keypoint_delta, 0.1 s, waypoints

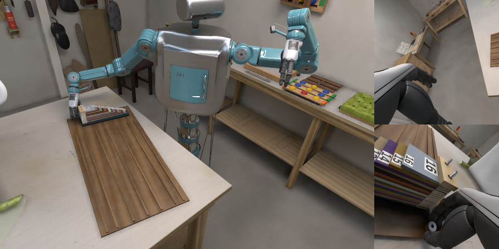R -609 911 1286, 0 100 0, -2 0 -100, 21, tips 15 28 124, 24 63 125, 6 65 125. L 396 426 930, 0 100 0, 23 0 97, 96, tips 15 12 123, 21 -106 124, 4 -106 125. Base. Camera 937, 3 59 81, 100 -5 0

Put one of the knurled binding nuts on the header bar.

R500500500500501492500501507t500504500i500495500m500496500 L500500500500501501500500501 B500500500
